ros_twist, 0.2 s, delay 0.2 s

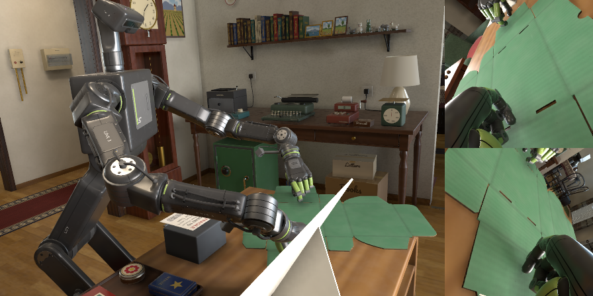R 572 -399 -1, 30 -2 -95, 35 93 9, 25, tips 16 19 107, 16 75 107, 6 43 74, -10 40 66, -21 39 60. L 598 -18 1, 16 -7 -99, -13 99 -9, 26, tips 17 -19 106, 16 -75 108, 6 -44 74, -10 -40 66, -22 -39 59. Base. Camera 518 -1173 490, -13 96 -25, 99 12 -7

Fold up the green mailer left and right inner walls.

right_twist: {linear: {x: 0.000, y: 0.000, z: 0.000}, angular: {x: 0.00, y: 0.00, z: 0.00}}
right_gripper: {position: 0.026}
right_thumb: {thumb_x: 0.000, thumb_y: 0.000, thumb_z: 0.000}
right_index: {index_x: 0.000, index_y: 0.000, index_z: 0.000}
right_middle: {middle_x: 0.000, middle_y: 0.000, middle_z: 0.000}
right_ring: {ring_x: 0.000, ring_y: 0.000, ring_z: 0.000}
right_little: {little_x: 0.000, little_y: 0.000, little_z: 0.000}
left_twist: {linear: {x: 0.002, y: 0.125, z: 0.011}, angular: {x: 0.00, y: 0.00, z: 0.00}}
left_gripper: {position: 0.026}
left_thumb: {thumb_x: 0.000, thumb_y: 0.000, thumb_z: 0.000}
left_index: {index_x: 0.000, index_y: 0.000, index_z: 0.000}
left_middle: {middle_x: 0.000, middle_y: 0.000, middle_z: 0.000}
left_ring: {ring_x: 0.000, ring_y: 0.000, ring_z: 0.000}
left_little: {little_x: 0.000, little_y: 0.000, little_z: 0.000}
cmd_vel: {linear: {x: 0.000, y: 0.000}, angular: {z: 0.00}}
